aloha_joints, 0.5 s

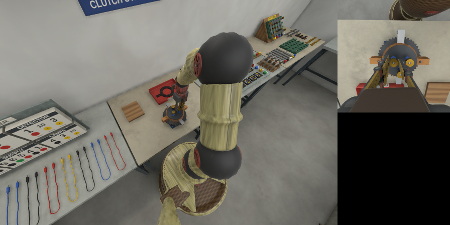R joints 27 -4 35 112 0 37 150, 403 -190 146, -1 0 -100, -5 100 0, 29. Torso joints 253. Camera 33 151 880, 44 -29 -85, -55 -83 0
[0.473, -0.073, 0.604, 1.959, 0.001, 0.654, 2.614, 0.22, 0.253]

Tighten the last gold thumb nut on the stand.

[0.476, -0.075, 0.604, 1.961, 0.006, 0.655, 1.720, 0.22, 0.253]
